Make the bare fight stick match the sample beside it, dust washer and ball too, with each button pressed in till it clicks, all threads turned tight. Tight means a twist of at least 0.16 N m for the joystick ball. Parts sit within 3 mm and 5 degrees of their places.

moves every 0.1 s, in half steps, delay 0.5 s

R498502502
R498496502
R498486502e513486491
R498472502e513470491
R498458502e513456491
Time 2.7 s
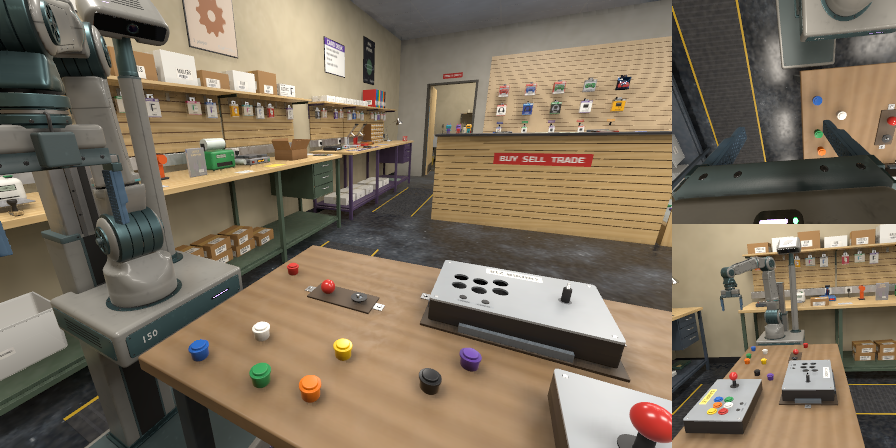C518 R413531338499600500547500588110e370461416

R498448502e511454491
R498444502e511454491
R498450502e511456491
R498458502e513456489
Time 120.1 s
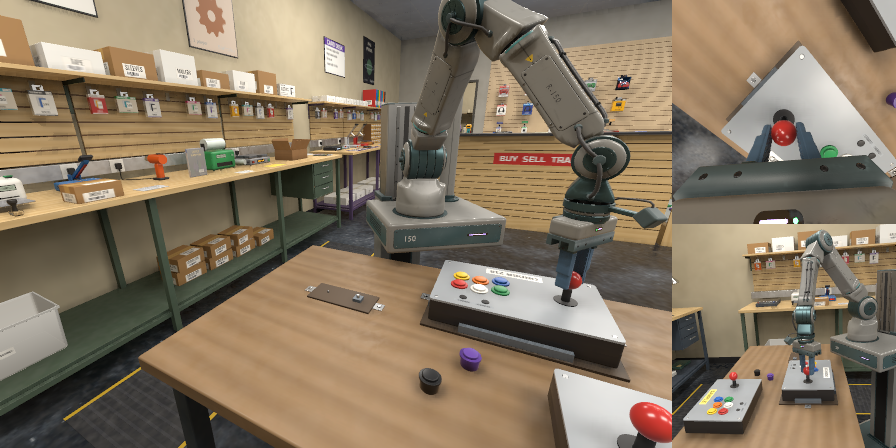C518 R605573377500600500405500468034e563448417

R500500500500620500500
R500500500500618500500
R500500500500620500500
R500500500500620500500
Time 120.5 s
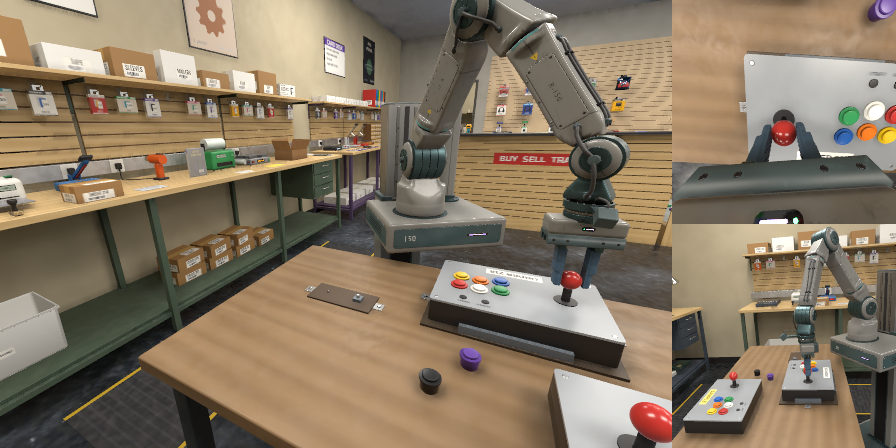C518 R605573377500600500410500543034e570446420

R500500500500620500500
R500500500502620500500
R500500500502620500500
R500500500500618500500
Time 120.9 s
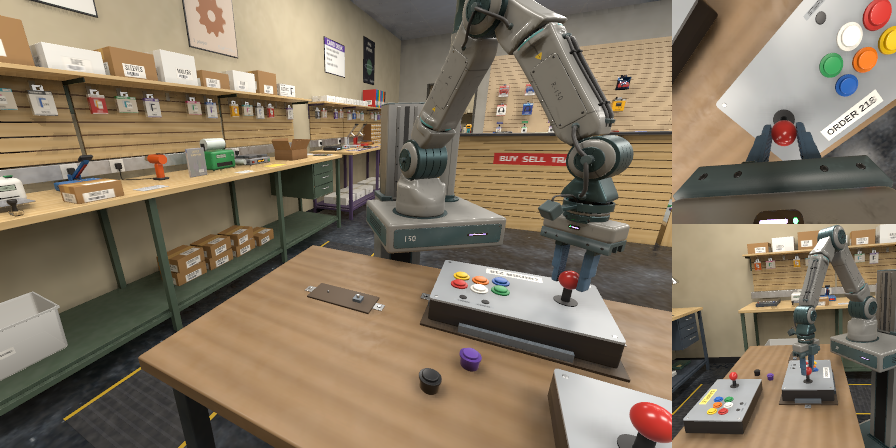C518 R605573377500600500471500596034e577445424

R502502500500618498500e539504516
R502502500500620498500
R502502500502620498500
R502502500502620498500
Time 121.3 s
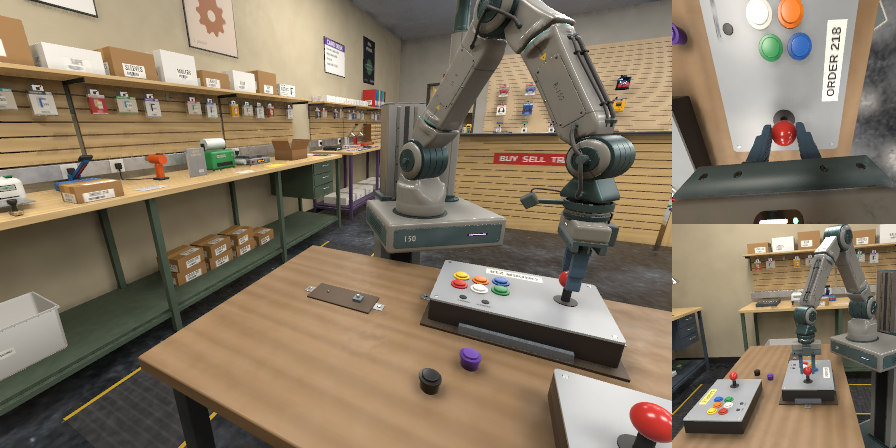C518 R605573377500600500552500585034e584445427

R502502500502620498500
R502502500500620500500
R502502500500618500500
R502502500500618500500
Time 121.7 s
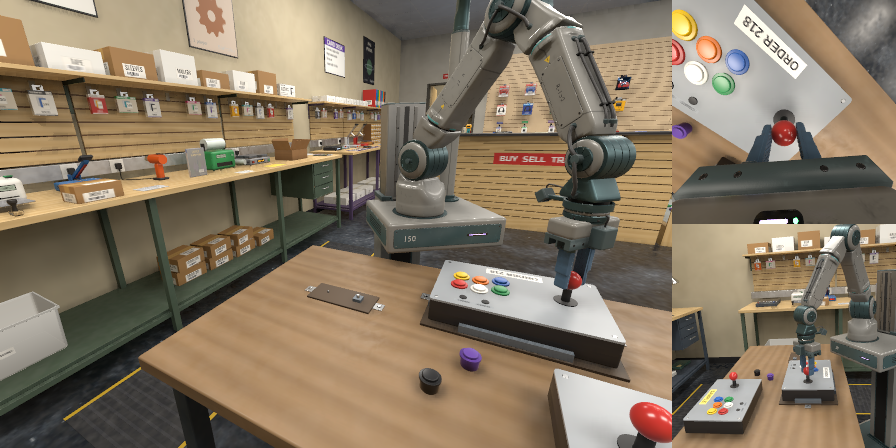C518 R605573377500600500598500519034e592446430

R502502500500620498500e545516517
R502502500500620498500
R502502500500620500500
R502502500500620500500
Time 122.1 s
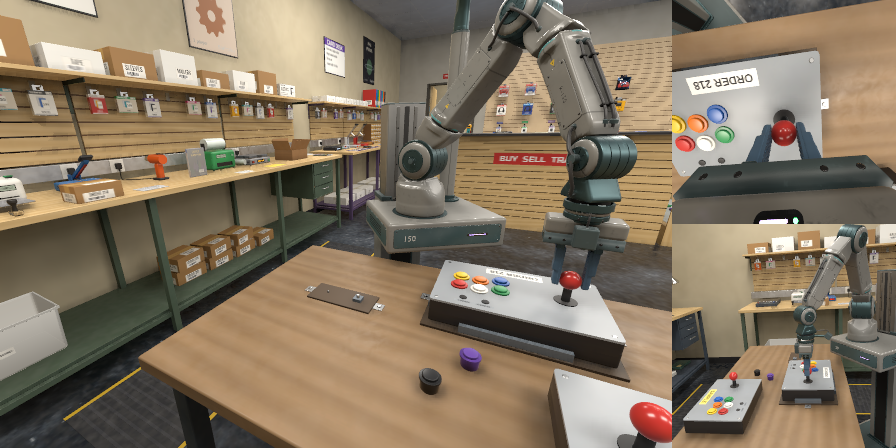C518 R605573377499600500580501440034e599447433

R502502500500620500500
R502502500502618498500
R502502500502616498500
R502502500500602500500
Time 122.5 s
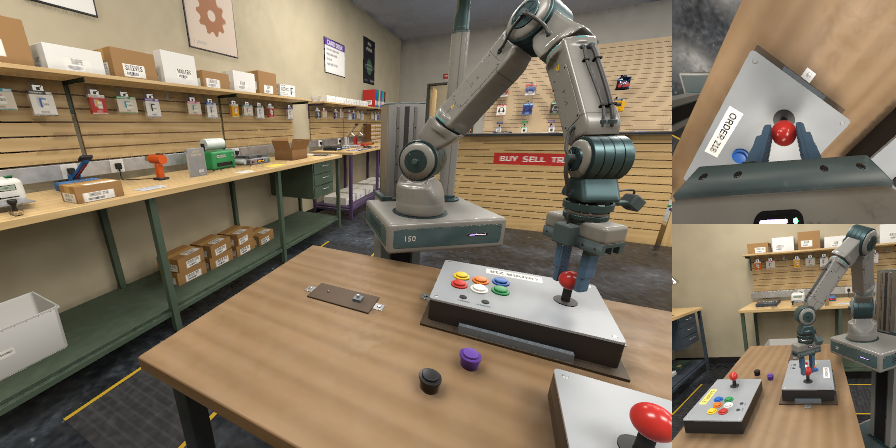C518 R605573377500600500509500400034e608450437

R502502500500580500500e537526512
R502502500500546500500
hold
hold
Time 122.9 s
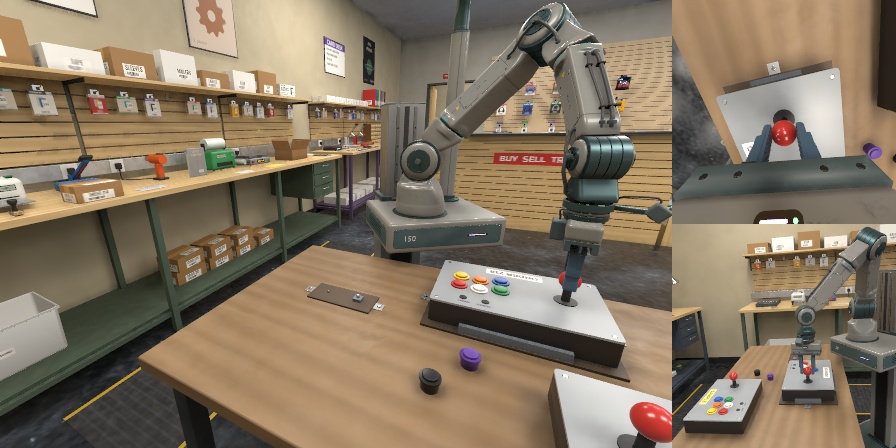C518 R605573377500600500433500426034e616454440

hold
R500500500500500500500
hold
hold
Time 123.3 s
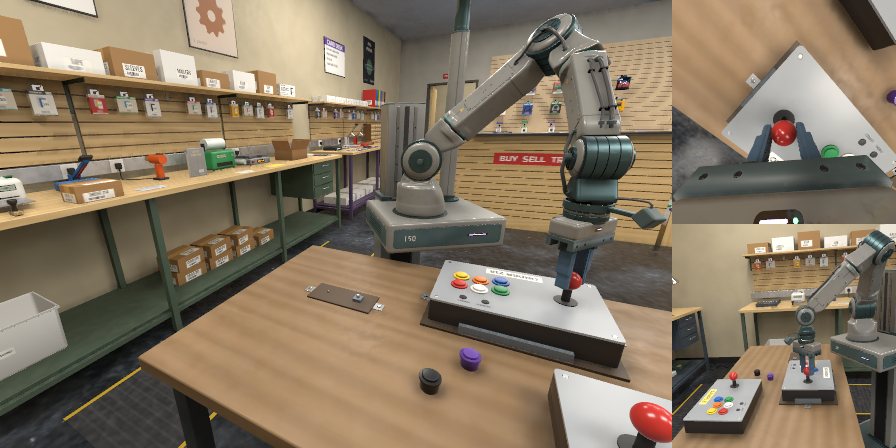C518 R605573377500600500406500465034e623459443

hold
R500500500500500500500
hold
hold
hold
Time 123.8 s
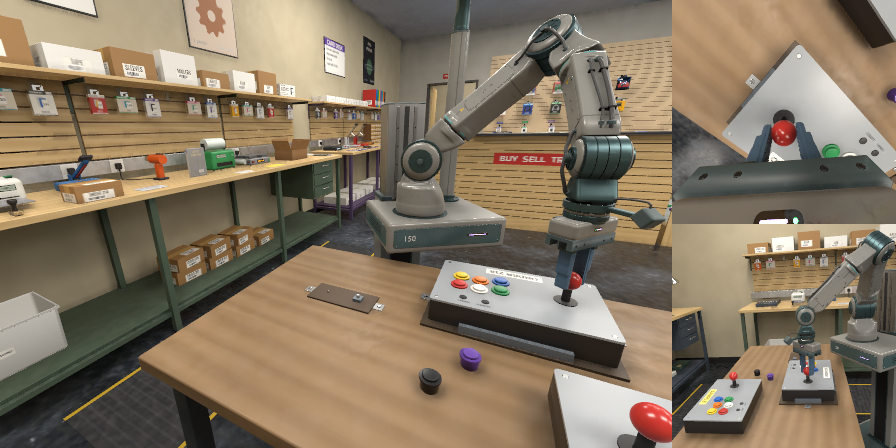C518 R605573377500600500406500466034e623459443

R500500500500498500510
hold
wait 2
R498500500500490500500
R500502500500462500500
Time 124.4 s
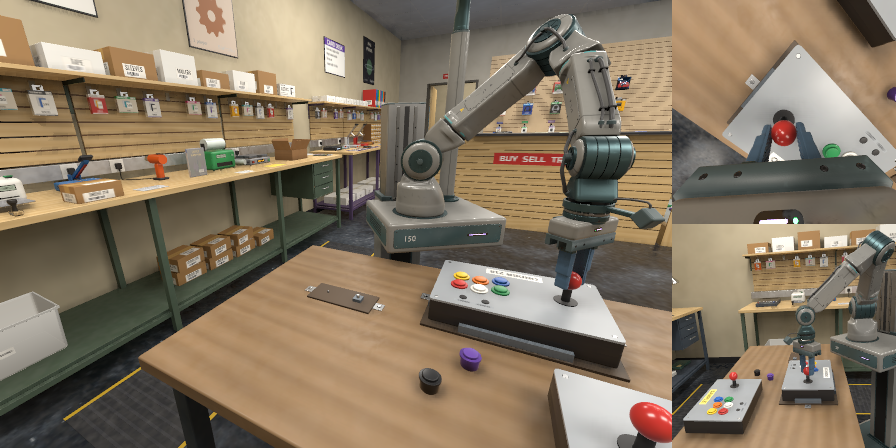C518 R605573377500600500406500467034e623459443

R502502502500430500500
R502502500500402500500
R500500500500388500500
R500498500500382500500
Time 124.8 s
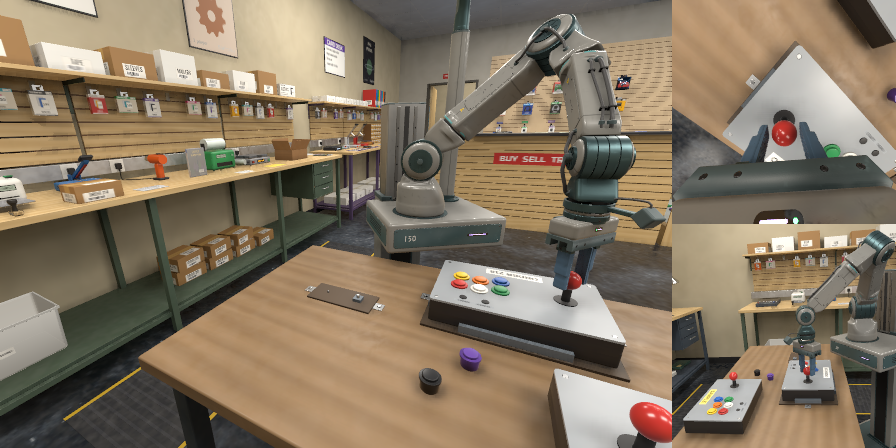C518 R605573376500600500406500466044e623459443

R498498500500380500500
R498500500500380500500
R500500498498380500500
R500498500498380500500
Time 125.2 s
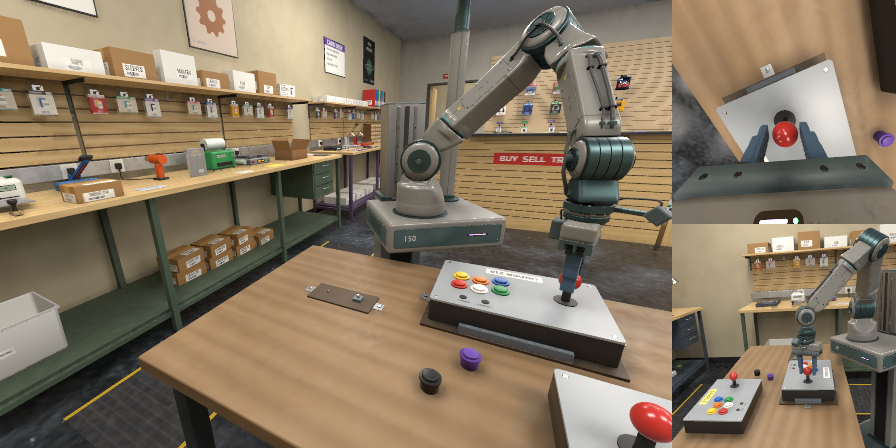C518 R605574377500600500436500424044e618455441

R500498502500380500500e465488486
R500500500500382500500
R500500500500382500500
R500500500500380500500
